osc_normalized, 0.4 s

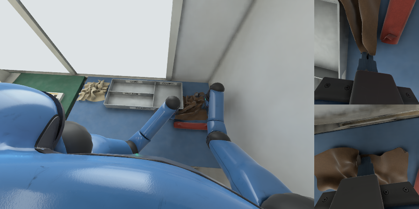R 614 -187 16, 0 0 -100, -97 -26 0, 0. L 449 42 55, 13 3 -99, -96 -23 -14, 3. Base. Camera 95 20 791, 49 15 -86, 29 -96 0

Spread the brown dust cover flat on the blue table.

[-0.145, -0.020, 0.142, 0.000, 0.000, 0.000, 0.15, 0.000, 0.000, 0.000, 0.000, 0.000, 0.000, 0.97, 0.000, 0.000, 0.000]
